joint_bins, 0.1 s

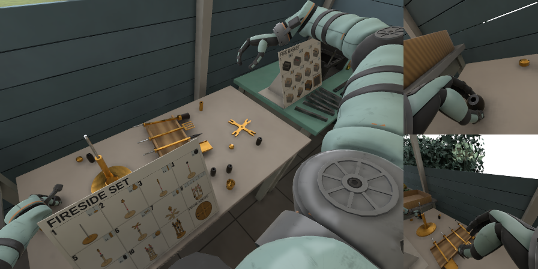R joints 77 96 -90 51 -42 93 118, 457 -545 412, -11 63 -77, 99 17 0, 29, tips 12 18 104, 17 61 105, 3 60 105. L joints 46 19 -48 50 18 -50 114, 629 152 22, 26 -33 -91, -79 -61 0, 29, tips 13 -18 105, 18 -60 105, 3 -59 105. Torso joints 289. Base. Head -39 44. Camera 96 -53 701, 51 -45 -73, -63 -78 5

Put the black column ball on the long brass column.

128 128 128 128 128 128 128 94 128 128 128 128 128 128 128 128 128 128 128 128 128 128 128 128 46 128 128 128 128 128 128 128 128 128 128 128 128 128 128 128
